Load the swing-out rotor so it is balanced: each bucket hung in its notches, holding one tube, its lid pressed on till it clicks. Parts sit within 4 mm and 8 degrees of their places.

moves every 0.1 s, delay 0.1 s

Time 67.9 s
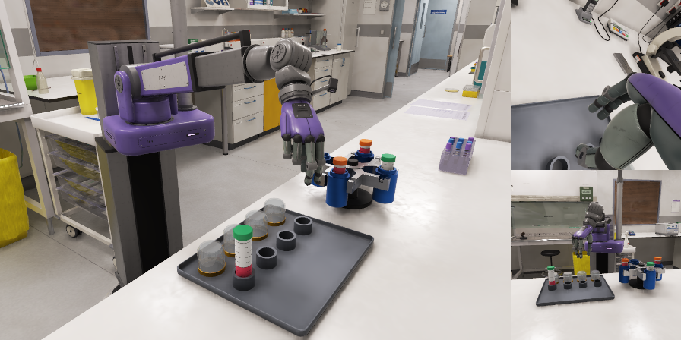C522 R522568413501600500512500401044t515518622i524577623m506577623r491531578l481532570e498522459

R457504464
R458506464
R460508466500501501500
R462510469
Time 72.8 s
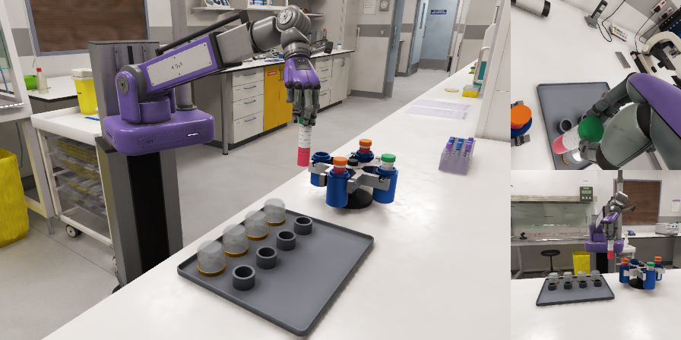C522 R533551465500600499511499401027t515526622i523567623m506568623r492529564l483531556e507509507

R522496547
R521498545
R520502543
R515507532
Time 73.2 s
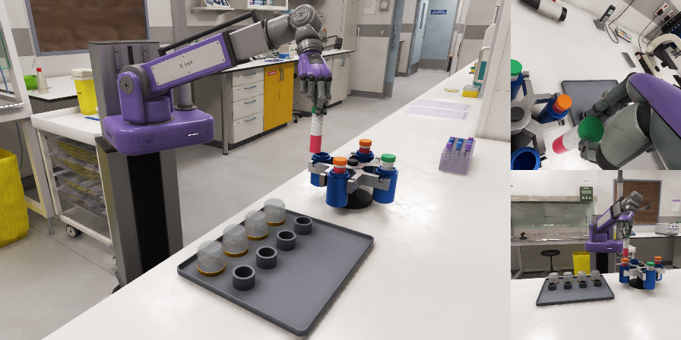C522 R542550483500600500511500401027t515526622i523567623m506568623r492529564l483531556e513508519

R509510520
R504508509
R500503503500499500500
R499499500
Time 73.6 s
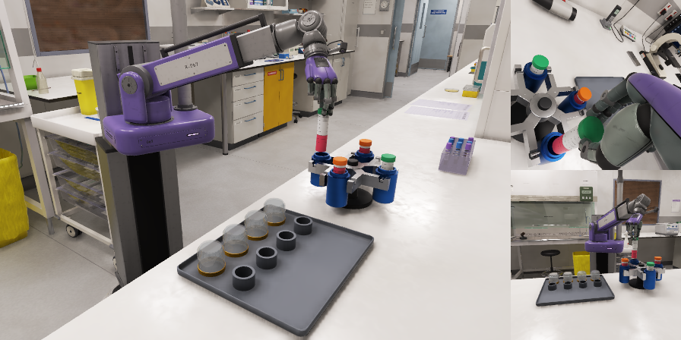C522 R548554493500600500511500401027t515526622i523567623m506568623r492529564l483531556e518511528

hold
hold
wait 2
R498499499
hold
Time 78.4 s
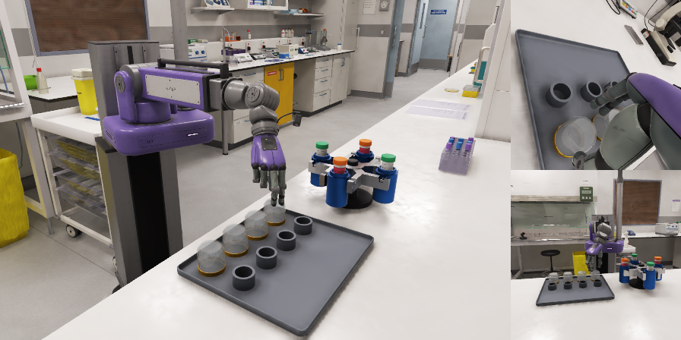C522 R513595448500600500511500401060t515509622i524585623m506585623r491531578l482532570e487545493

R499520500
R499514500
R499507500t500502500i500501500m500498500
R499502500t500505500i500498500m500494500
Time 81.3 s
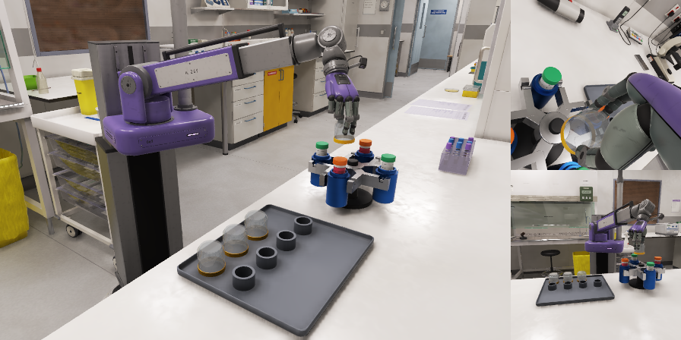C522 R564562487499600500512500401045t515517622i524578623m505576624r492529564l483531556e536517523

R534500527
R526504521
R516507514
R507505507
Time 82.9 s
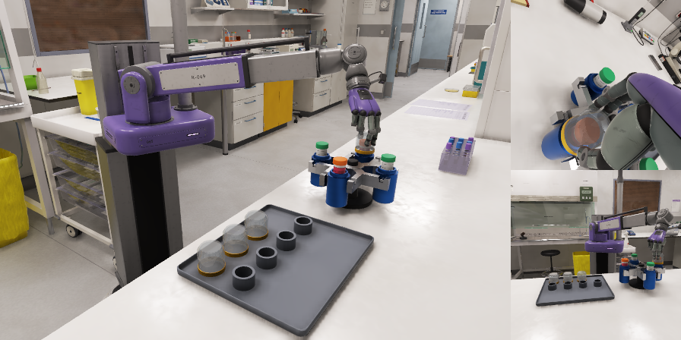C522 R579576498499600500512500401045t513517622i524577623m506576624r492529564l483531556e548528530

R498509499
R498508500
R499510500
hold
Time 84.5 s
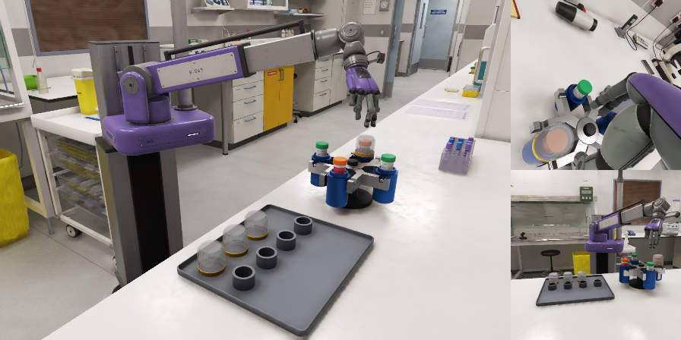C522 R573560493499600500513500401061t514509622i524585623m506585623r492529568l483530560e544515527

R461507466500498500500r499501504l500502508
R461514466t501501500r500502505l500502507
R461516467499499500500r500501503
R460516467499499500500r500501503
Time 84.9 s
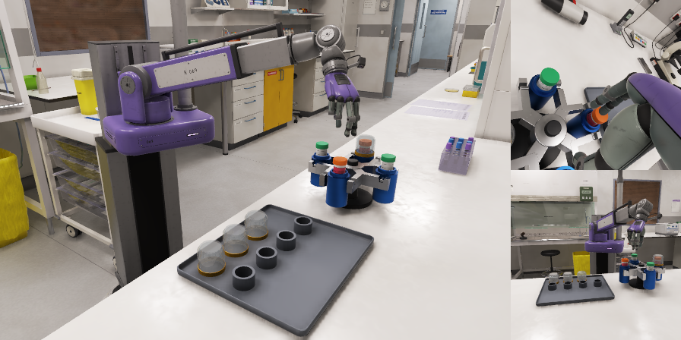C522 R556563479499600501516501401061t515509622i524585623m506586623r492531576l482532568e528517516

R460515467500498500500
R460516466500498500500l500500501
R461516467l500500501
R462516467499499500500
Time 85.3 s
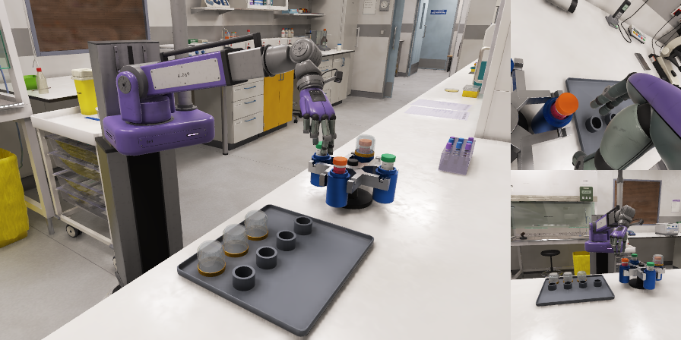C522 R537572463499600501519501402061t515509622i524585623m506586623r492531578l482532570e508525502

R461515467499498500500
R460516467
R461516467500499500500
R462515467500498500500
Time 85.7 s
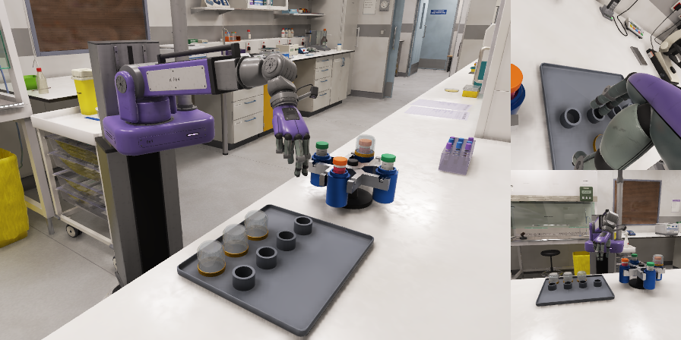C522 R521579449499600500521501402061t515509622i524585623m506586623r492531579l482532570e493532492

R461517467
R463518469499499500500
R466520472499498500500
R475520480
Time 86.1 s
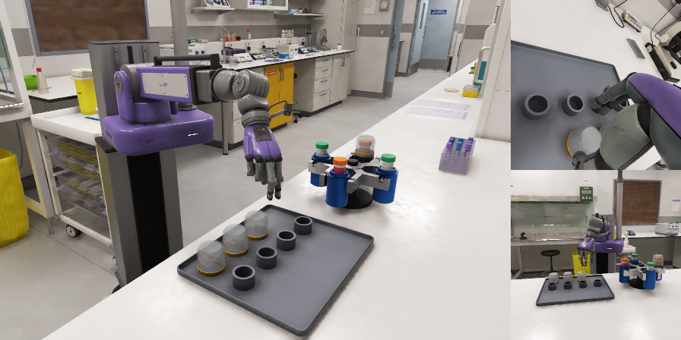C522 R505587436500600500524501403061t515509622i524585623m506586623r492531579l482532570e479538481

R485517488
R493510495
hold
hold
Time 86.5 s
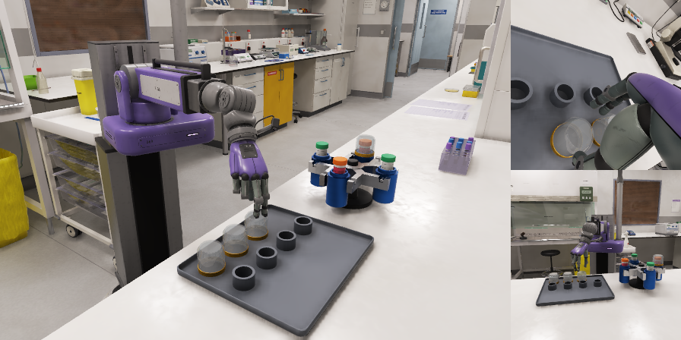C522 R501592433499600500524500403061t515509622i524585623m506586623r492531579l482532570e476542479

R499499500
R499500500
R500506500
R501514500
R500519500500500499500
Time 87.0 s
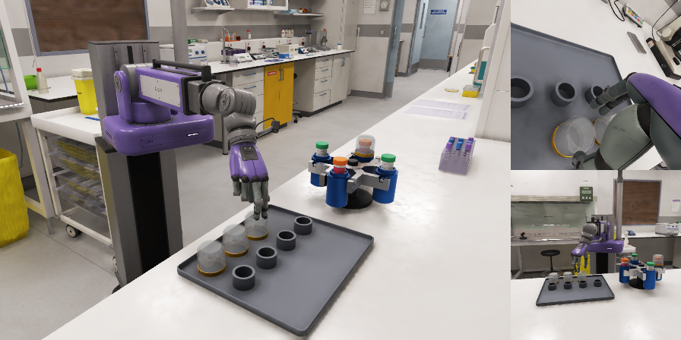C522 R501594433499600500524500403061t515509622i524585623m506586623r492531579l482532570e476544479

R499520500
R499514500
R499507501m500498500
R499502501t500504501i500496500m500495500
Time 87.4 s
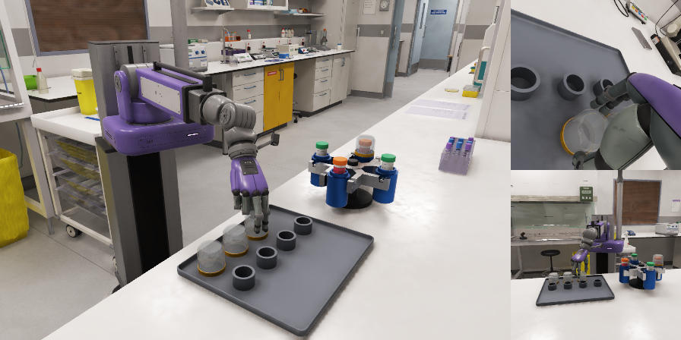C522 R502602433500600500524500403061t515509622i524585623m506585623r492531579l482532570e476550478

R499500500t500508501i500493500m500491500
Rt500511500i500490500m500489500
Ri500490500m500494500
Rt500502499i499500500m500496499r500500499
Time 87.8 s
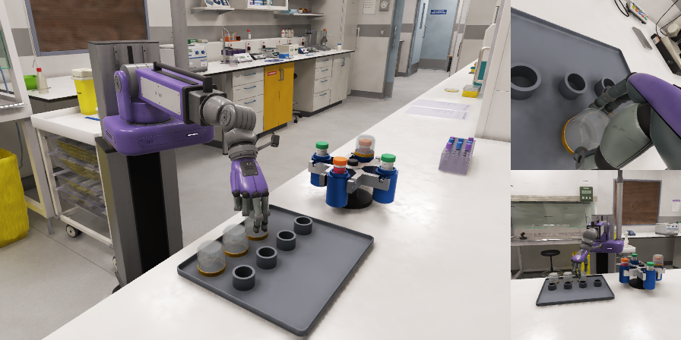C522 R502602433500600500524500403048t515515623i524578623m506578624r492531579l482532570e476551479

Rt501516496i499496499m500490496r500499496l501500498
R499498500t503530491i498489498m499483494l502499496
R500489501t503533489i499485498m499481494r500499496
R502478502t503534489i498482497m499477493r500499496l502499496
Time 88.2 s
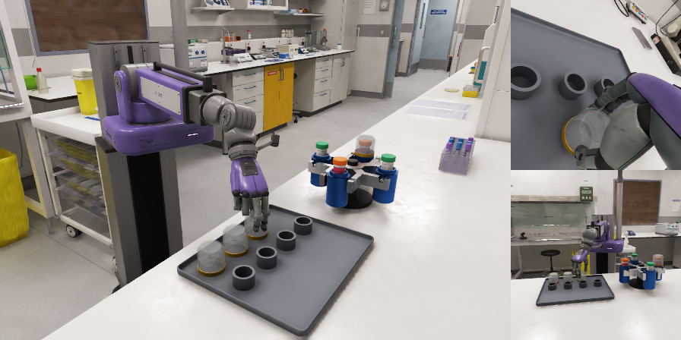C522 R502600433500600500524500403045t516517622i524577623m506577623r492531575l483531567e476549479

R507466504t502534488m500477493r500499496l501499496
R514458507r500499496l501499496
R523457510t502535487r500499496l501499496
R531460513r500499496l501500497
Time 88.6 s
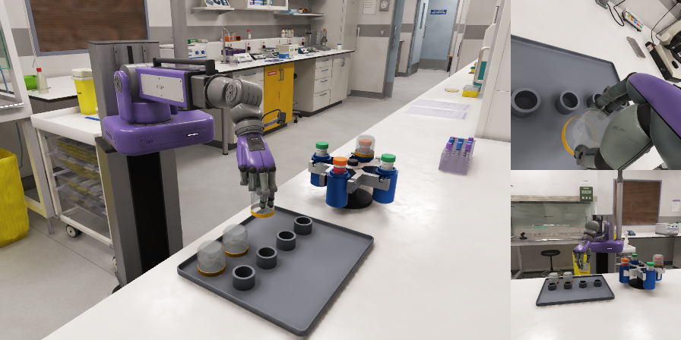C522 R508584435500600500524500403045t516517622i523576623m506576623r492529571l484530562e481536481

R537465516t501535488i499483497r500499496
R541470518r500499496l500501498
R542475519
R544478519r500500496l500501498
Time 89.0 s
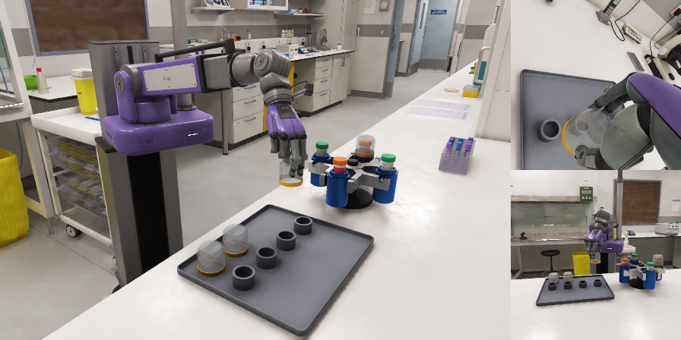C522 R523572442500600500524500403044t515517622i524576623m506576623r492528568l484530559e493527484

R545480520
R546481520
R545481520r500500497
R545481520
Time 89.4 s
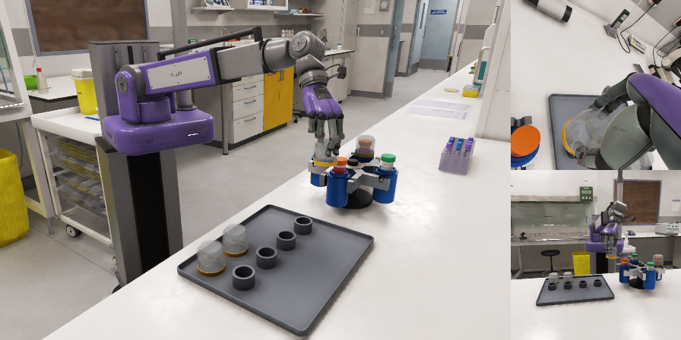C522 R546563451500600500524500403044t515517622i524576623m506577623r492528565l483531557e516518491

R545482520
R545484520
R545487520
R546492520
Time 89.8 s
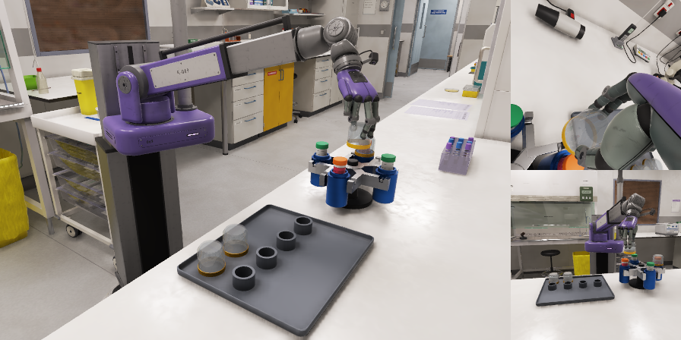C522 R567556459500600500524500403044t515517622i524576623m506577623r492528564l483531557e535512497

R543503519
R537514517
R524520512
R511521506
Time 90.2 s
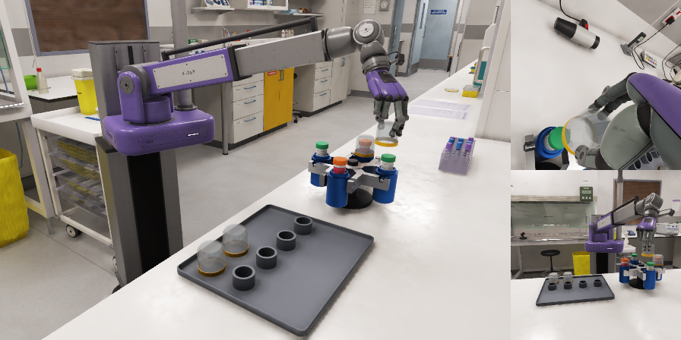C522 R583561466500600500524500403044t515517622i524576623m506577623r492528564l483531557e550516502

R502512502
R498503500
hold
hold
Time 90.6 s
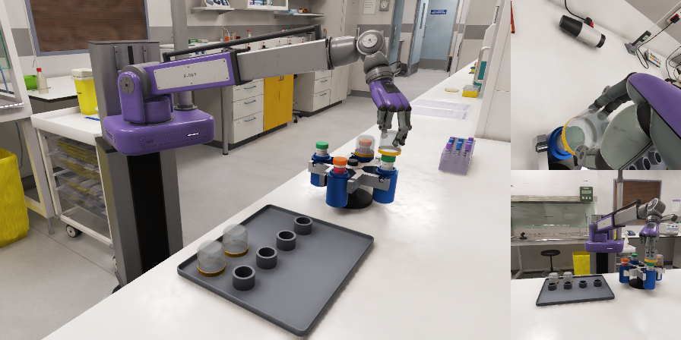C522 R584565466500600500524500403044t515517622i524576623m506577623r492528564l483531557e551519502

hold
R499499500
R499501500
R500503501
R500509501
R499518501
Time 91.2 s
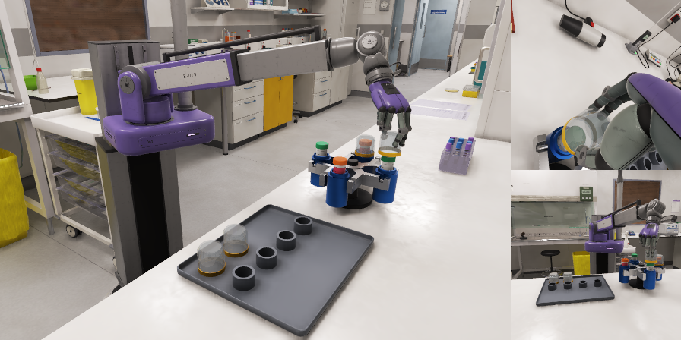C522 R584566466500600500524500403044t515517622i524576623m506577623r492528564l483531557e551520502

R498520500
R499515500
R499510500
R498508500
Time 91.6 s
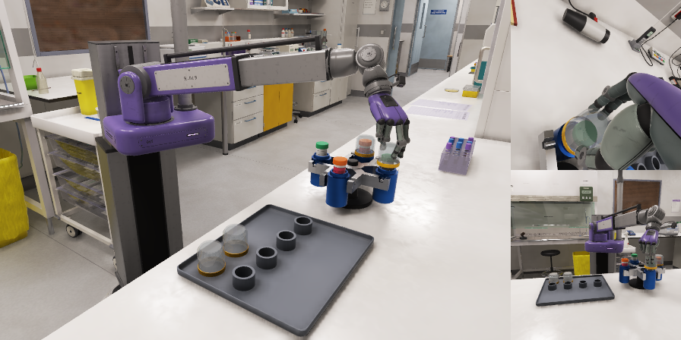C522 R585574466500600500524500403044t515517622i524576623m506577623r492528564l483531557e551527502

R498508500
R499508500
R499508500
R499509500
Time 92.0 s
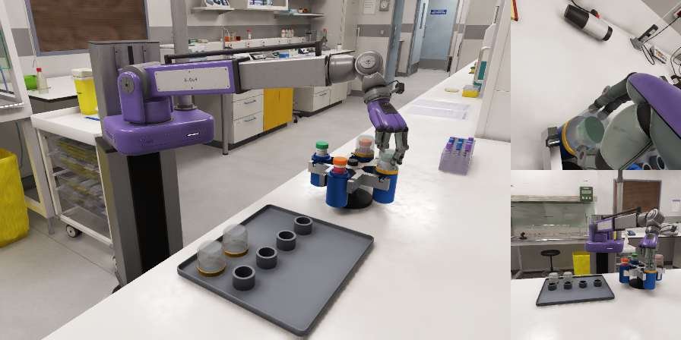C522 R584577466500600500524500403044t515517622i524576623m506577623r492528564l483531557e551530502

R499510500
Rt504535488i498483497
hold
hold
R499503500t501519496i499491499m500489497r500500499
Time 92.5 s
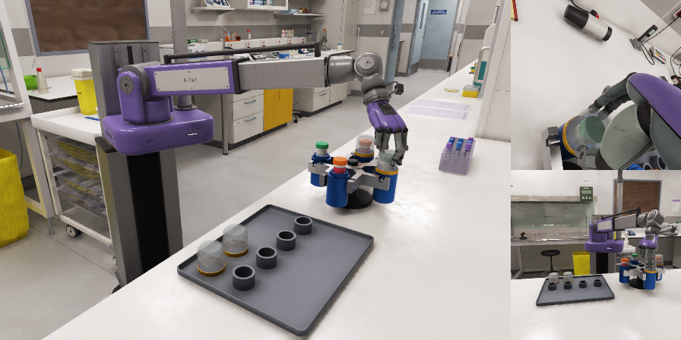C522 R584578466501600499524499403044t515517622i524576623m506577623r492528564l483531557e551530502

R499499500t499500500i501500500m500501500r500500499
R499498500t500499500i500501500r499500500
R499497501r499500500
R499488501t500500499i499501500m500501500r500500499
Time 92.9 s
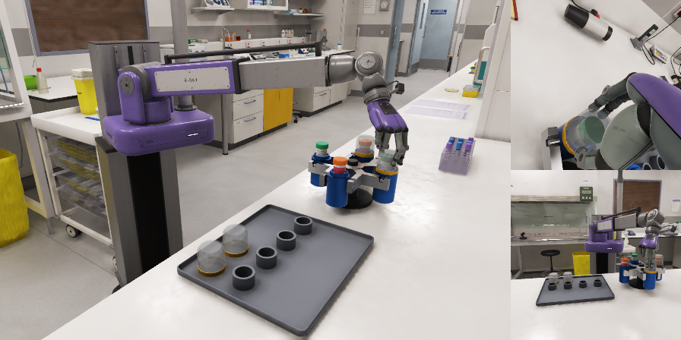C522 R584577466500600500524500403049t515515622i524578623m506579623r492528565l483531557e551529502

R498477500t500499500i500501500r500500499
R492466496t500495500i500505500m500504500r501500500l500500501
R483462491t500492500i500508500m500507500r500501505l500500502
R470473485t500495500m500506500r499501506l500500509
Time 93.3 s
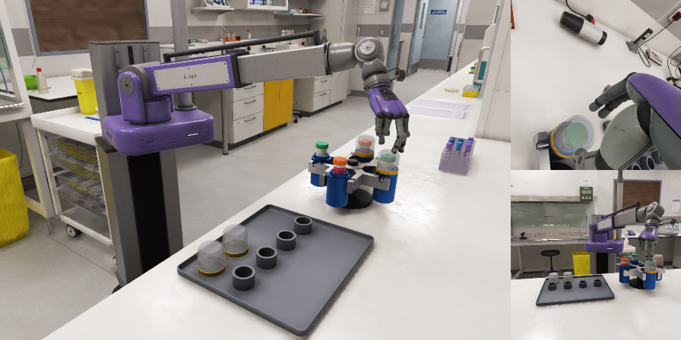C522 R581565465500600500524500403057t515510622i524582623m506583623r493528566l483531557e548519501

R459489479t500499500i500503500l500500506
R453502475r499501504l499500506
R453509475r500501503
R454513475r500501503
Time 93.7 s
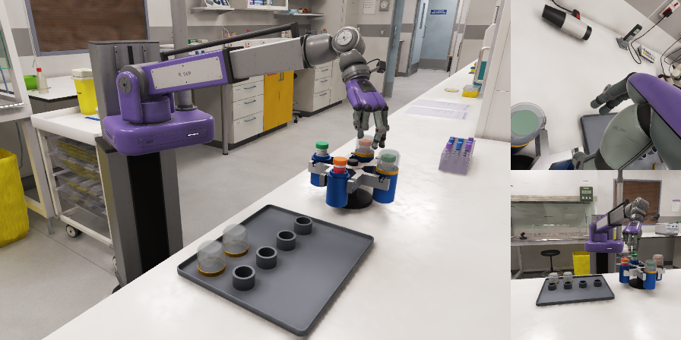C522 R563564455501600500524500403062t515509622i524586623m506586623r491530573l482531564e530519493

R454514475r500501503l500501502
R454513476r500501504l500502506
R454513476
R454513476
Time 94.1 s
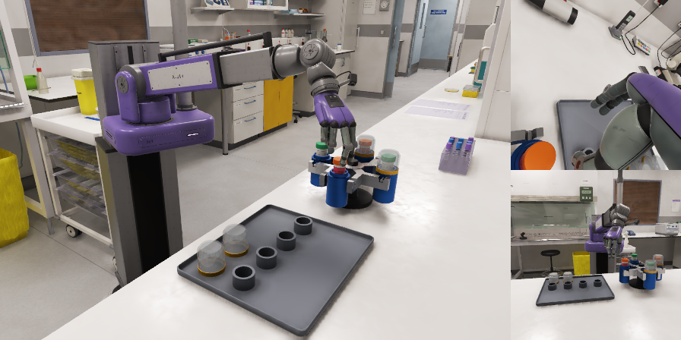C522 R543570445500600500524500403061t515509622i524586623m506586623r492531577l482532569e512524486

R454514476
R454514476
R454513475
R454512475
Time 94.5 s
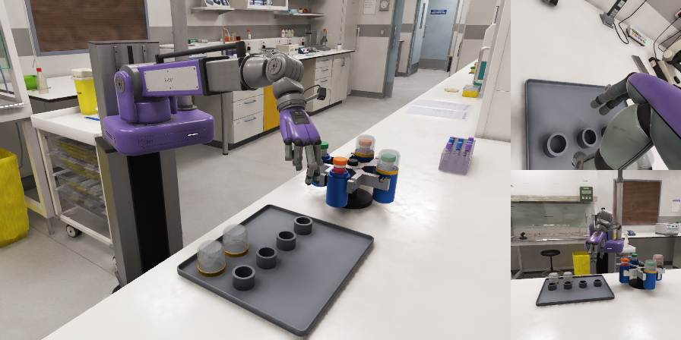C522 R526576436500600500524500403061t515509622i524586623m506586623r492531578l482533570e499529480

R454513476
R454515476
R455515476
R457516477
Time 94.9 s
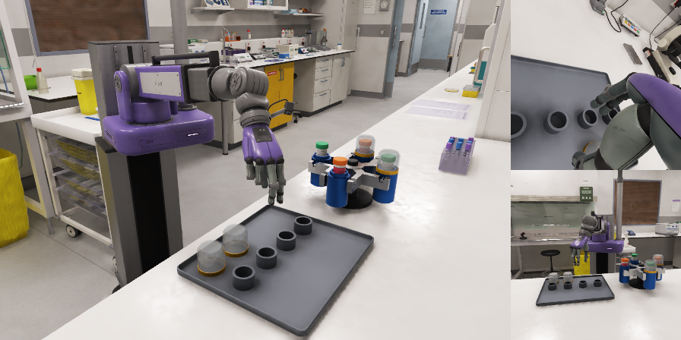C522 R506582426500600500524500403061t515509622i524586623m506586623r492531578l482533570e482534472

R461518480
R471518485
R482517491
R491510496
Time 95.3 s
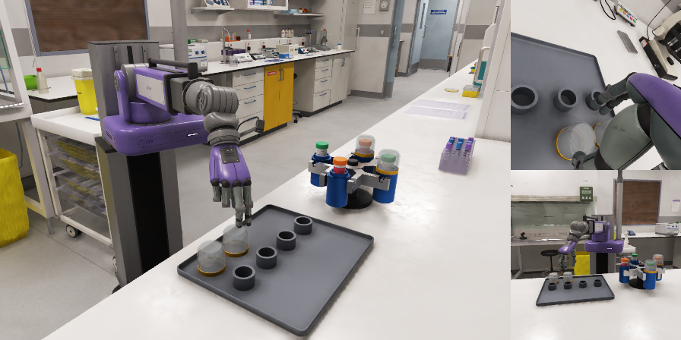C522 R492590418500600500524500403061t515509622i524586623m506586623r492531578l482533570e469540466

hold
hold
hold
hold
R500506500
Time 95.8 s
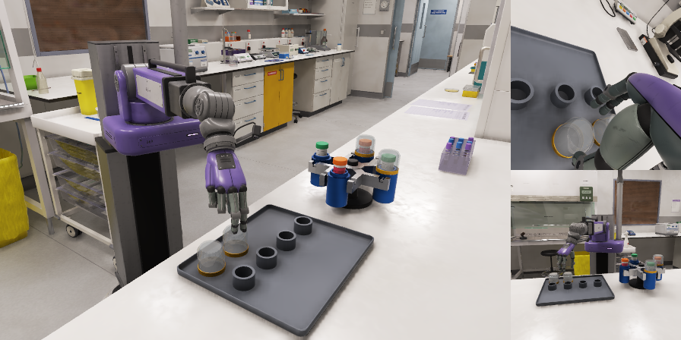C522 R490592417500600500524500403061t515509622i524586623m506586623r492531578l482533570e467543465

R500514500
R499519500
R499520500
R499514500
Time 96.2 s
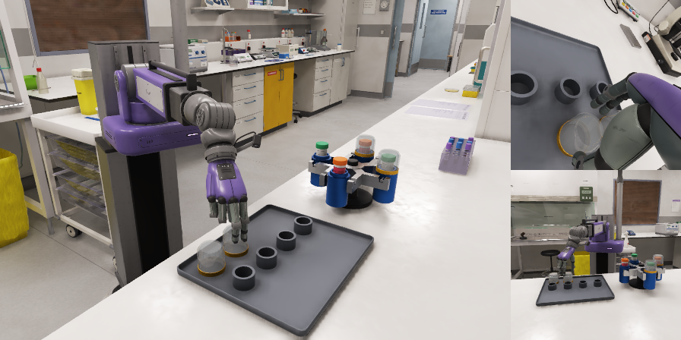C522 R491600417500600500524500403061t515509622i524586623m506586623r492531578l482533570e468549465

R499507501t500501500i500496500m500498500
R499502501t500505500i500493500m500495500
R499501500t500508500i500490500m500491500
Rt500511500i500494500m500490500
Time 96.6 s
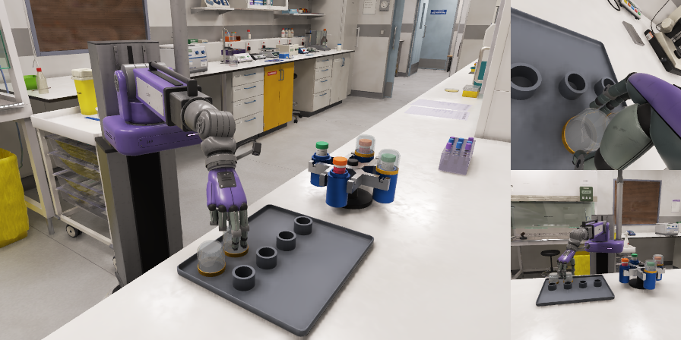C522 R491602417500600500524500403055t515512622i524581623m506583623r492531578l482533570e468551465

Ri500495500m500495500
Rt500501500i499497500m500497499
Rt501515497i499490499m500490497r500499496l501499498
R499498501t502529492i498483498m500483495l501499496
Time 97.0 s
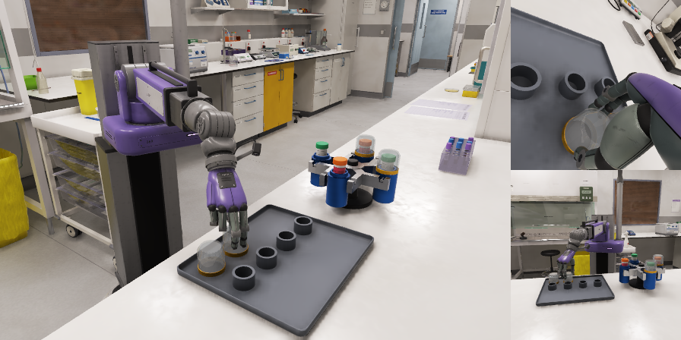C522 R491602417500600500524500403047t515515622i524577623m506577623r492531578l482532570e468551465

R500490502t503534489i498482497m500482495r500499496l502499496
R502480504t503536488i498479496m499480494r500499496l502500496
R508471512t503536487m499480494r500499496l502500496
R514467521r500499496l501499496
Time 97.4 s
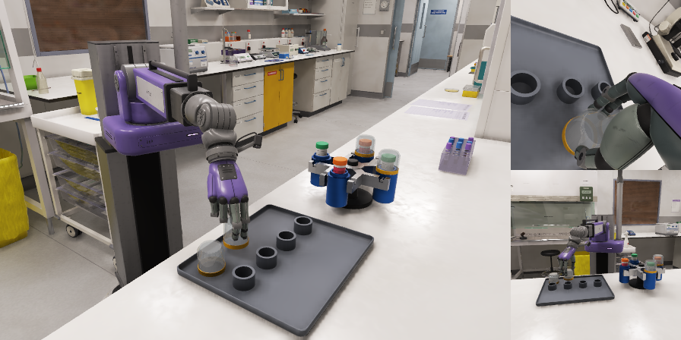C522 R492595420500600500524500403044t515516622i524575623m506576623r492530573l483531564e469545467

R520469529r500499496l501499496
R524475535r500499496l500499496
R527480538
R528483539r500499496l500500498
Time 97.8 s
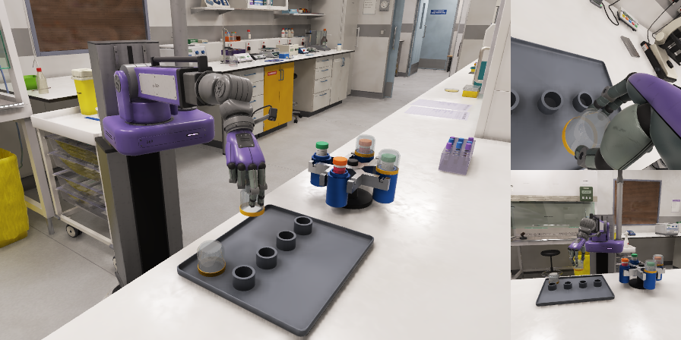C522 R503583434500600499524500403044t515516622i524575623m506576623r492529569l483530559e477536480

R528484539
R528484540r500500496l501501498
R528483540
R528483540
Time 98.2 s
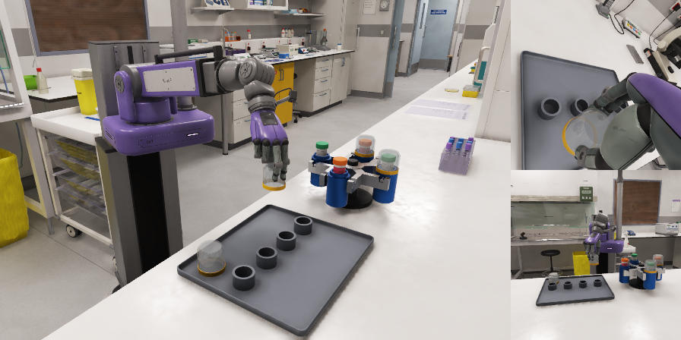C522 R516577451500600499524499403044t515516622i524575623m506576623r492528566l484531557e487530494

R527484539
R527484539r500501497
R528484539
R528484539
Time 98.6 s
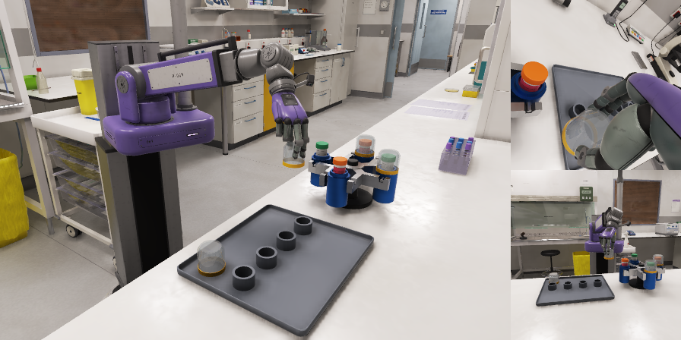C522 R527570465500600499524499403044t515516622i524575623m506576623r492529565l484531556e494526504

R528484539
R528484539
R527487537
R525491535
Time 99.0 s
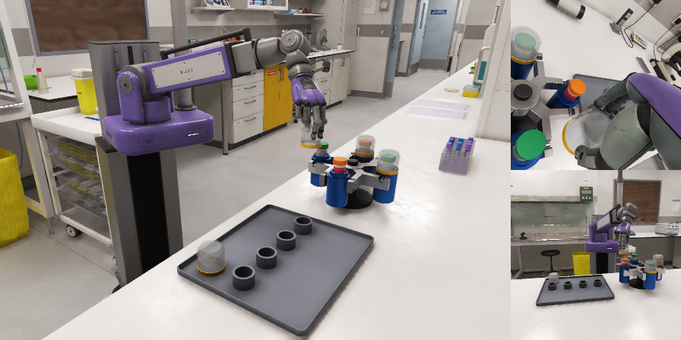C522 R540564482500600499524499403044t515516622i524575623m506576623r493529564l484531556e506521517

R519499527
R511505517
R505505508
hold
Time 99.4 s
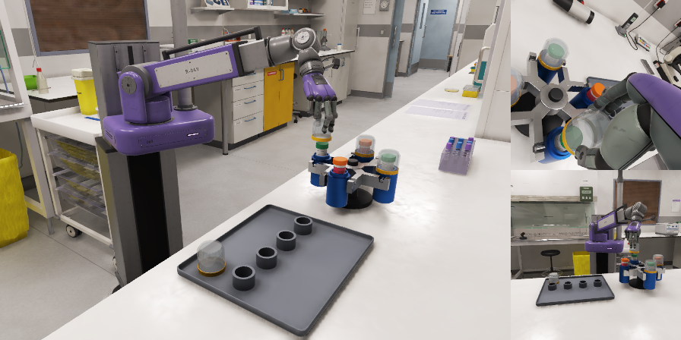C522 R548565493500600500524500403044t515516622i524575623m506576623r493529564l484531556e514520527

hold
R498499500
R498500500
R499503499
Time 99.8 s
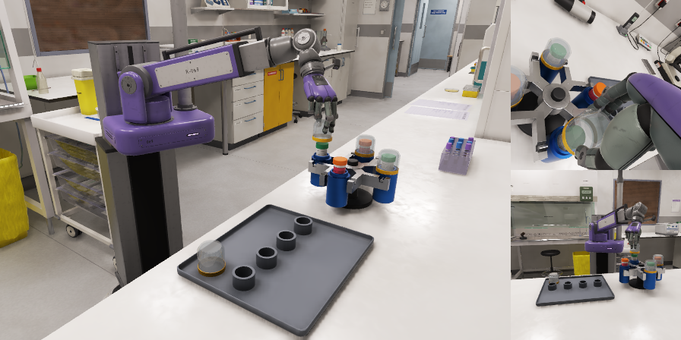C522 R548565493500600500524500403044t515516622i524575623m506576623r493529564l484531556e514520527

R500508499
R500515499
R499520499
R499518500
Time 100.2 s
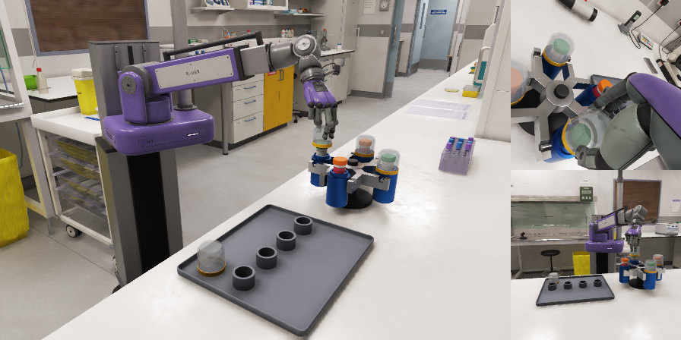C522 R548571492500600500524500403044t515516622i524575623m506576623r493529564l484531556e514525526

R499513500
R499509500
R498508500
R498508500
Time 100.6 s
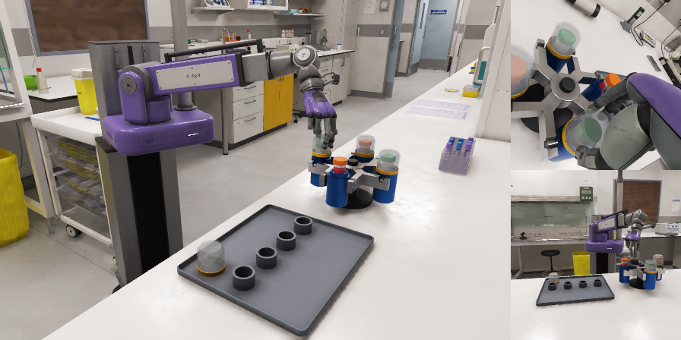C522 R548576492500600500524500403044t515516622i524575623m506576623r493529564l484531556e514529527

R499509500
R499509500
R499511499
hold
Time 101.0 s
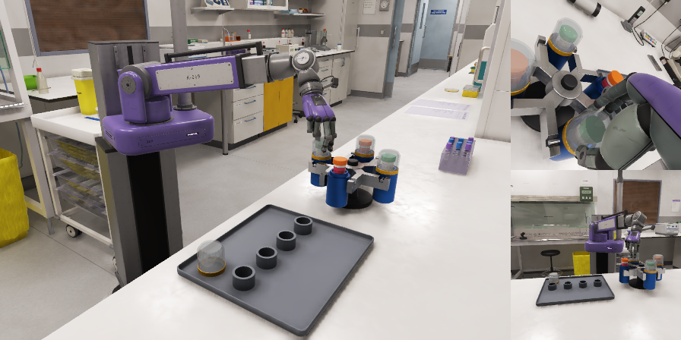C522 R548578492501600499524499403044t515517622i525575623m505577623r493529564l484531556e514531527

hold
R500504500t501519496i499489499m500489498r500500499
R499500500t500499500i499500500m500499500r500501500l500501500
R499499500i500501500m500501500r499500500l499500500
